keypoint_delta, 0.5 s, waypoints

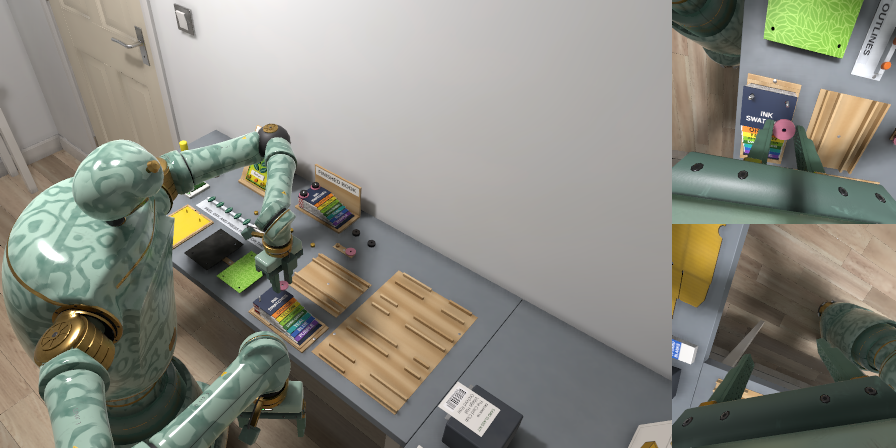R -111 938 491, 0 100 -1, -100 0 2, 88. L -130 1010 905, 1 100 1, 67 -1 74, 29. Base. Camera 1096, 0 67 74, 100 0 0

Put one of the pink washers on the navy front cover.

R500500500 L497500499496501494504500504 B500500500
